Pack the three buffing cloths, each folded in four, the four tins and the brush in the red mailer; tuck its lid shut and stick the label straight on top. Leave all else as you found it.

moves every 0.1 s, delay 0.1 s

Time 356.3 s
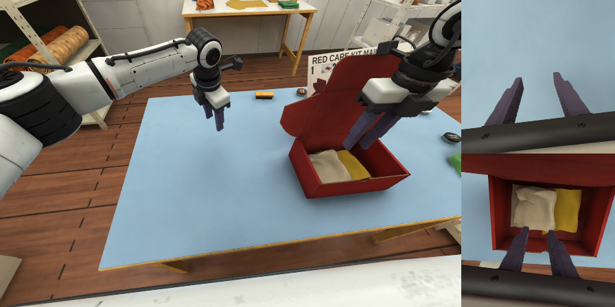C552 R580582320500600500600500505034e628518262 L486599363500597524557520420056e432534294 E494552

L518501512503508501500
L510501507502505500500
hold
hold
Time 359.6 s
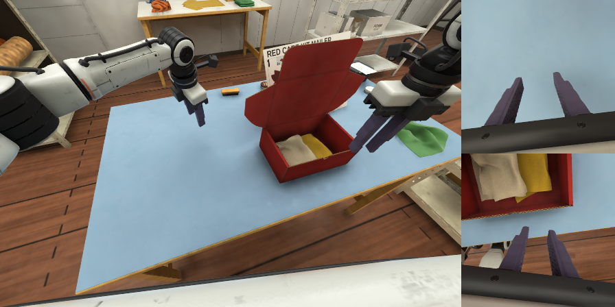C552 R583582317500600500600500502034e630520257 L464600368498596526563522426056e419535292 E494552

L480500498500496500500 B497500481
R501500500 L479500498500496500500e486497496 B497500480
R501500499 L479500498500496500500e485495495 B496500479
L479500498500496500500e486497495 B496500479
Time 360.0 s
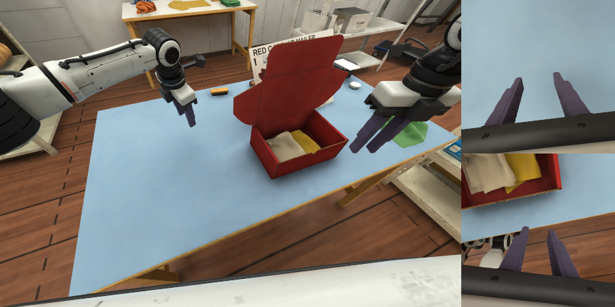C552 R583583317500600500600500502034e630521256 L456600367496596526567522429056e413534290 E494552

R501500499 L478500497500496500500e486500495 B496500478
R501499500 L478499497500496500500e486501494 B496501478
L477501496500496500500e486500495 B496501478
L476501495500496500500e485501493 B496500477
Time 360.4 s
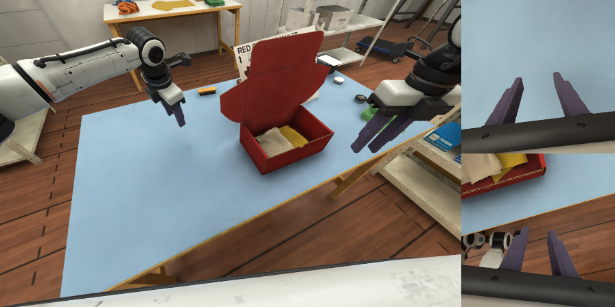C552 R584582317500600500600500502034e630521256 L446600366494596526571522434056e406534287 E494552

R501500500500501500500 L476500495500496500500e484502492 B496500477
R502500499 L478499495500496500500e486499493 B496500477
L476501494500495500500 B496500476
L476500494500495500500 B496500476
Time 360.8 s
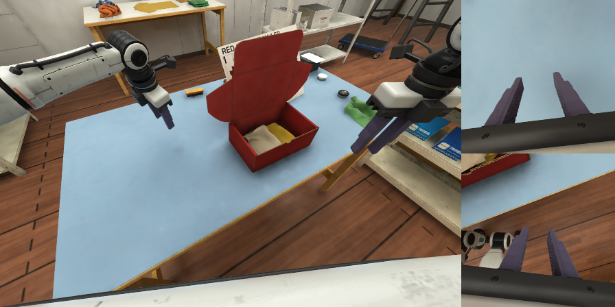C552 R584582316500600500600500501034e631521255 L436600364493596526575522438056e399534284 E494552

L475499493499495500500 B496500476
L475500492499496500500 B496500476
L475500492500496500500 B496500475
R501500499 L475500492500495501500 B496500475
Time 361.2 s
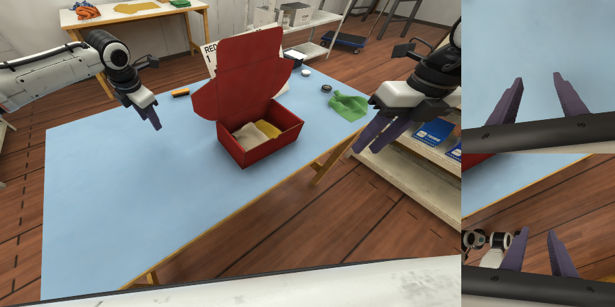C552 R584582316500600500600500501034e631521255 L425599360491597525580522444056e392534279 E494552

L475500492500495501500 B495500475
R500500500 L476501491500495500500 B495500475
L475500489500495500500e485496487 B496500475
L475500489500495500500 B496500475
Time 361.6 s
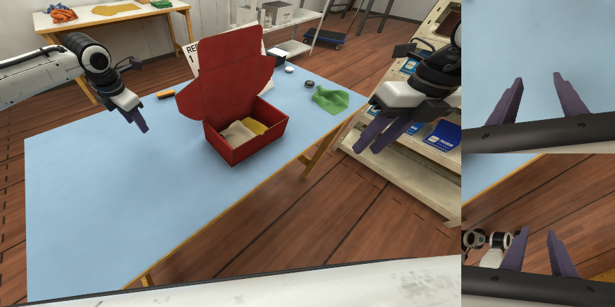C552 R584582316500600500600500501034e631521255 L414599356489596524584522450056e386534274 E494552

L475500490500495500500 B496500475
L475500489500495500500 B495500475
L476500488500495500500 B495500475
L476500487499495500500 B496500475
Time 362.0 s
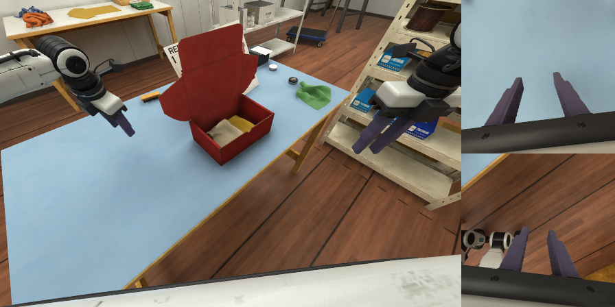C552 R584582316500600500600500501034e631521255 L403599352487596524587522457056e380533267 E494552

L476500487499496500500 B496500475
L476501487500495500500 B496501475
L477500486500495500500 B496501475
L477500486500495500500 B496500475
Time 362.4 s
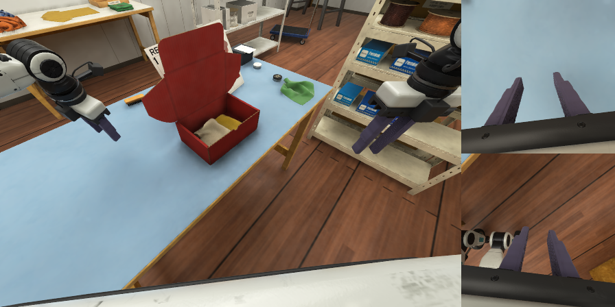C552 R584582316499600500600501501034e631521255 L392599346485596522590522463056e375534261 E494552

L478500486500495500500 B495500476
L479500485500495500500 B495500476
L478500484500495500500 B496500476
L478500485499496500500e491496483 B496500476
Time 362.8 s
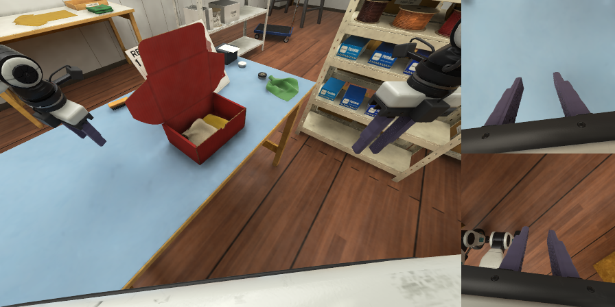C552 R584582316500600500600500501034e631521255 L383599339484596521593522470056e370534253 E494552

L479500485499496500500 B496500476
R499500500 L480500484500495500500 B496500477
R499500501 L480500483500495500500 B496500477
L480500484500495500500 B496500478
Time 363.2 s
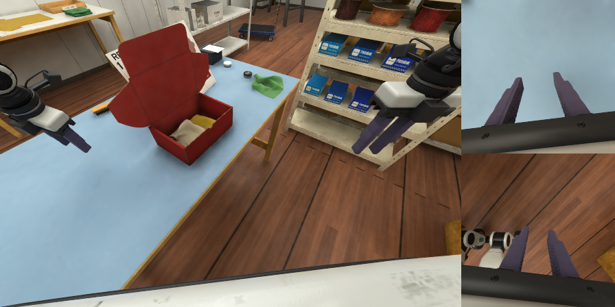C552 R584582316500600500600500501034e631521256 L373600332483596520595522476056e367533246 E494552

L481500484500496500500 B496500478
R499500500 L482500484500496500500 B496500478
L483500484500496500500 B497500479
R499500501 L483500484500496500500 B497500480
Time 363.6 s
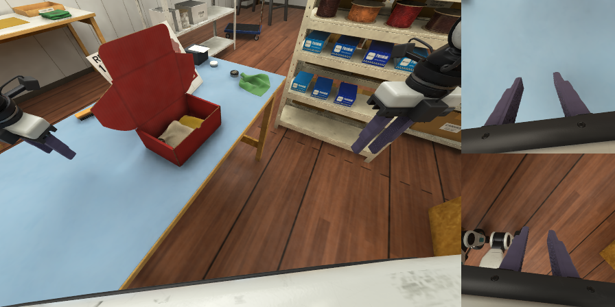C552 R584582317500600500600500501034e631521256 L365600325481596519596522483056e364533238 E494552

R499500501 L483500484500496500500 B497500480
L485500483499496500500 B496500480
R499500500500499500500 L486500484499496500500 B496500480
R499500501 L486500485500496500500 B497500481
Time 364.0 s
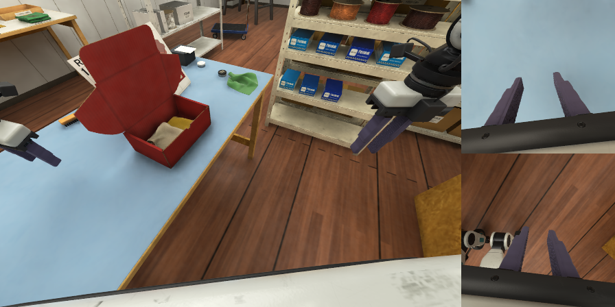C552 R584582317500600500600500501034e630521256 L358600318480597517597522488056e363533232 E494552

L485500484500496500500 B497500482
R499500501 L486501484500496500500 B497500483
R499500501 L487500484500496500500 B497500483
R499500501 L488500485500496500500 B497500483
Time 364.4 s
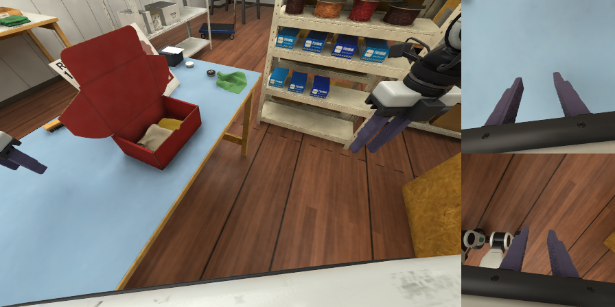C552 R583582317500600500600500502034e630521257 L352600311479596516597522494056e362533225 E494552

L488500486500497500500 B497500484
R499500500 L489500486500497500500 B497500485
R498500501500499500500 L489500486500497500500 B498500486
L490500487500497500500 B498500486
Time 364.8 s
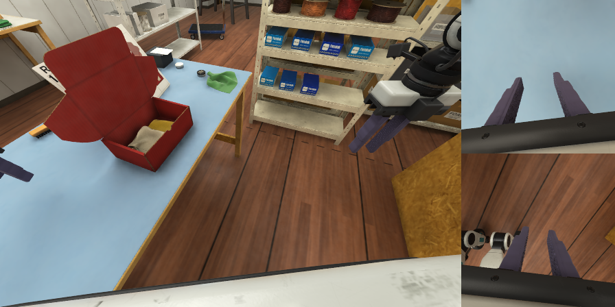C552 R583582317500600500600500502034e630520258 L347600304479596515598522499056e361533219 E494552

R499500501 L491500487500497500500 B498500487
R499500501 L492500487499497500500 B498500488
L492500488499497500500 B498500488
R499500501 L492500489500498500500 B498500489
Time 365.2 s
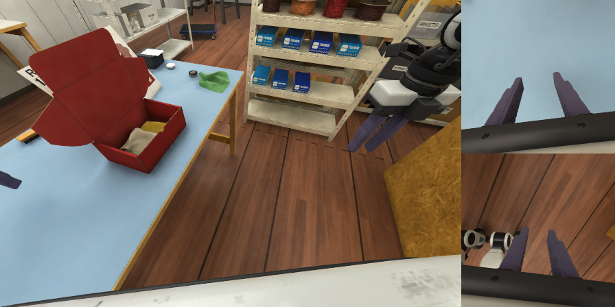C552 R582582318500600500600500503034e629520258 L343600299478597514598522504056e361533215 E494552

R499500501 L493500489500498500500 B498500490
R498500501500499499500 L493500489500498500500 B498500491
R498500501 L493501490500498500500 B498500491
R498500501 L494500491500498500500 B499500492
